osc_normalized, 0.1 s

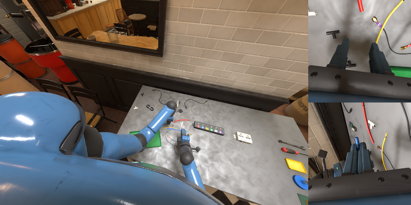R 451 -62 102, 89 21 -42, -41 -9 -91, 5. L 515 72 52, 0 0 -100, -92 -39 0, 43. Base. Camera 98 28 855, 55 23 -80, 38 -92 0

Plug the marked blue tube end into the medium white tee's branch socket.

[0.000, 0.000, 0.000, 0.000, 0.000, 0.000, 1.00, 0.054, -0.162, 0.001, 0.004, 0.001, -0.145, 0.09, 0.000, 0.000, 0.000]
